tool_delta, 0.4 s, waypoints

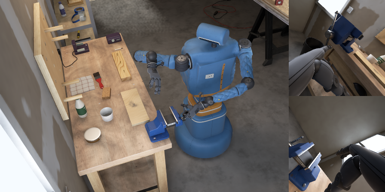R -66 1232 1360, -27 87 -42, 36 -31 -88, 96, tips 16 -12 122, 29 106 124, 6 107 124, -13 40 67. L 104 1508 1405, -89 29 35, 32 -15 94, 89, tips 17 13 122, 34 -146 93, 6 -40 64, -13 -38 60. Camera 1501, -7 69 72, 99 10 0

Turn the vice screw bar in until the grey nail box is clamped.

R500500500t500500500i500500500m500500500r500500500 L513442448501500497499t500500500i500503503m500500500r501501501
